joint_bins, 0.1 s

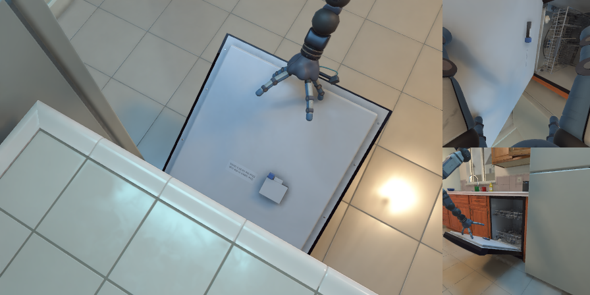R joints -23 -53 90 0 -2 45, 30 13 532, 54 23 -81, 80 -43 42, 150, tips 0 -113 127, 114 0 129, 0 114 129, -114 0 128. Torso joints 354. Base. Camera 518 324 1562, -21 -28 -94, -79 61 -1

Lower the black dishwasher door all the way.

128 129 127 128 128 128 255 128 128 128 128 128 128 128 128 128 128 128 128 128 128 128 128
